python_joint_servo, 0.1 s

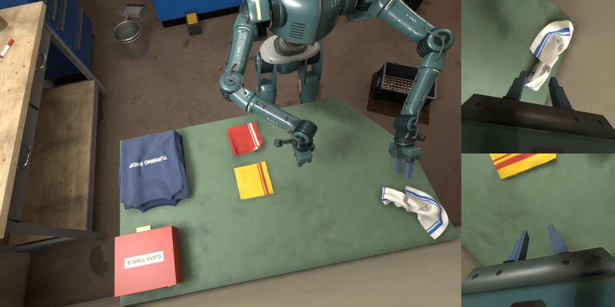R joints 82 28 -87 74 82 -82 -43, 572 -145 938, 9 5 -99, -100 2 -9, 38. L joints 79 38 -108 71 35 -31 -15, 694 265 876, 77 -1 -64, 64 1 77, 44. Torso joints 422. Base. Camera 875 -401 1843, -39 -1 -92, 17 98 -8
right.servo_j([1.437, 0.491, -1.519, 1.297, 1.428, -1.428, -0.747])
right.gripper.move(0.038)
left.servo_j([1.380, 0.656, -1.884, 1.232, 0.608, -0.546, -0.269])
left.gripper.move(0.044)
torso.move(0.422)
base.move(0.000, 0.000, 0.000)

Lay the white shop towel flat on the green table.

left.servo_j([1.384, 0.605, -1.905, 1.210, 0.595, -0.561, -0.225])
left.gripper.move(0.058)
